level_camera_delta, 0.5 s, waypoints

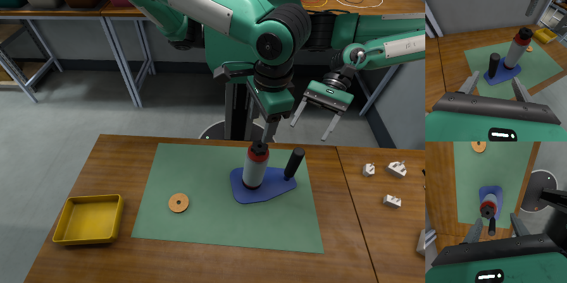R 98 381 343, -1 100 1, -25 -1 97, 64. L 247 464 401, -49 57 -65, -80 0 60, 76. Base. Camera 621, -2 79 62, 100 3 0

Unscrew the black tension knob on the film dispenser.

R503500496499514500497 L499500499500501500500 B500500500
